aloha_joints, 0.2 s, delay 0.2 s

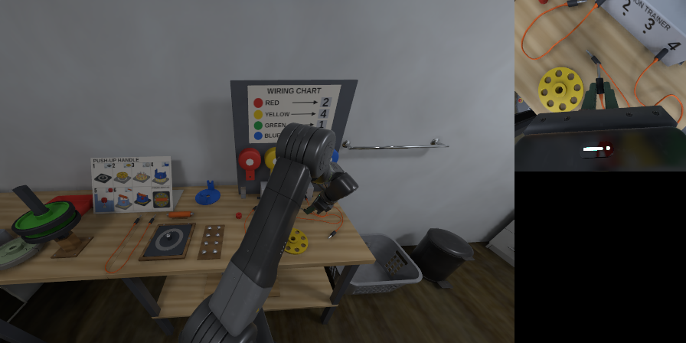R joints 60 47 69 32 69 -105, 392 -461 902, 42 27 -87, 54 -84 0, 14. Torso joints 420. Base. Camera -85 -33 1484, 80 -29 -53, -34 -94 0
[1.045, 0.822, 1.199, 0.562, 1.206, -1.841, 0.12, 0.420, 0.000, 0.000, 0.000]

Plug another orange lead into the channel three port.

[0.918, 0.755, 1.368, 0.588, 0.740, -1.229, 0.00, 0.420, 0.000, 0.000, 0.000]
